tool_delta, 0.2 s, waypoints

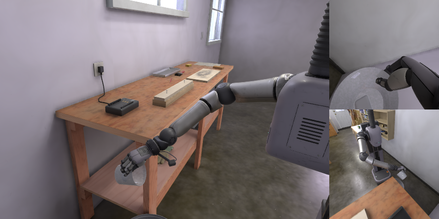R -122 501 610, -59 81 -6, -55 -45 -70, 0, tips 12 33 104, 17 43 106, 3 44 104, -11 39 102. Camera 1327, 1 38 93, 100 -3 0

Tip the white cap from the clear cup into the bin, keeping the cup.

R505491510494491497500t501512496i499489495m500498499r500499499
